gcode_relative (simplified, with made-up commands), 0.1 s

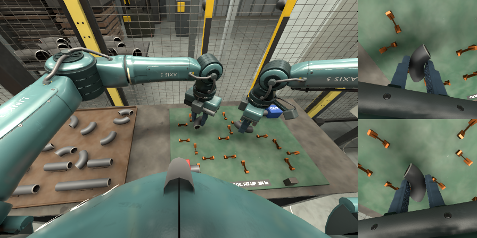R 410 -239 80, -1 1 -100, -82 57 1, 28. L 438 -75 82, -1 1 -100, -56 -83 0, 28. Base. Head 0 49. Camera 107 0 469, 66 0 -75, 0 -100 0

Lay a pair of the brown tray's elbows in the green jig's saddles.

T1 G91 G1 X0.0 Y0.0 Z0.0 A0.0 B0.0 C0.0 S1.1
T2 G91 G1 X0.0 Y0.0 Z0.0 A0.0 B0.0 C0.0 S0.4
M100 (base) -0.2 -12.2 -1.2
